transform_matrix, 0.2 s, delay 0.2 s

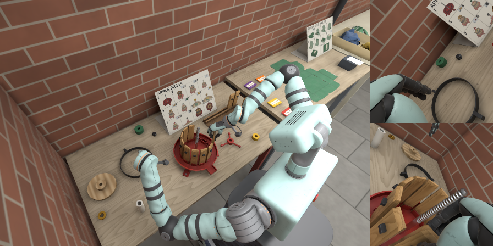R 430 -44 223, 1 1 -100, 77 63 1, 7, tips 13 28 104, 18 47 105, 3 47 105. L 524 319 242, 0 0 -100, -96 30 0, 81, tips 13 10 103, 18 -89 104, 3 -90 105. Base. Camera 79 527 1092, 46 -46 -76, -68 -73 3
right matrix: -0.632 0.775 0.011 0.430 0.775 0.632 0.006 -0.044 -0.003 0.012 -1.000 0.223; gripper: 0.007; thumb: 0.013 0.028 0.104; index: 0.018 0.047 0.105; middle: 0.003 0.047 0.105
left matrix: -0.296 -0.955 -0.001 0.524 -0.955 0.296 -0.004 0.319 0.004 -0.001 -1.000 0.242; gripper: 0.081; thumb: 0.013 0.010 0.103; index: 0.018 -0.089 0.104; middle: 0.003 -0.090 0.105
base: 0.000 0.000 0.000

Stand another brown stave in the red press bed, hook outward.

right matrix: -0.634 0.773 0.010 0.429 0.773 0.634 0.011 -0.043 0.002 0.015 -1.000 0.214; gripper: 0.000; thumb: 0.014 0.038 0.101; index: 0.017 0.040 0.102; middle: 0.003 0.044 0.103
left matrix: -0.296 -0.955 -0.001 0.524 -0.955 0.296 -0.005 0.319 0.005 0.000 -1.000 0.242
